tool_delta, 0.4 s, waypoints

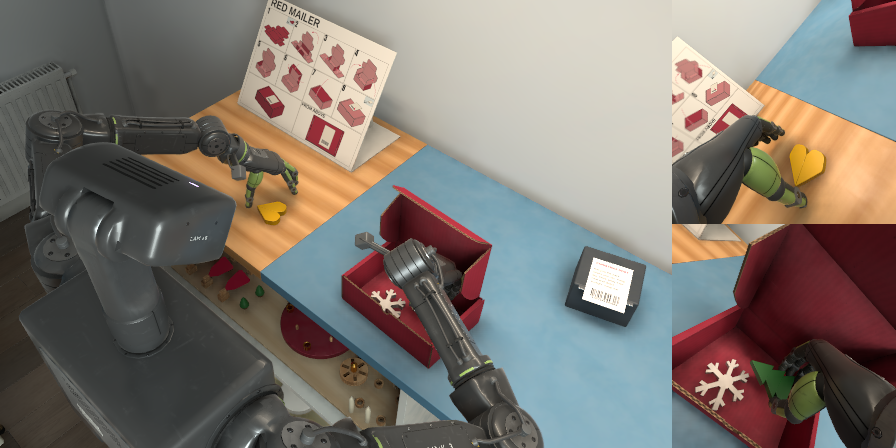R 167 962 747, 0 100 -1, 62 1 79, 38, tips 15 19 124, 21 72 125, 4 72 125, -13 65 122, -28 67 109. L -147 989 1054, 2 100 0, -90 2 -43, 93, tips 15 7 124, 21 -101 126, 4 -101 126, -12 -101 122, -28 -100 104. Base. Camera 1893, 0 72 70, 100 0 0

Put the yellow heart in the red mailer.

R500502551500500500485t501515497i500491498m500493498r500501500l500500500 L500500500500500500501t500501499i500500500m500500499r500500499l500500500 B500500500
